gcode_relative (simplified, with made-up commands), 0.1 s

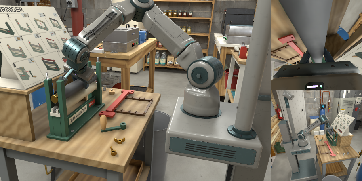R 562 75 160, 29 -61 -73, 93 1 36, 44. Base. Camera 92 895 461, 25 -91 -34, -96 -27 2

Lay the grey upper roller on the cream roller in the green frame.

G91 G1 X0.0 Y0.0 Z0.0 A0.0 B0.0 C0.0 S57.5
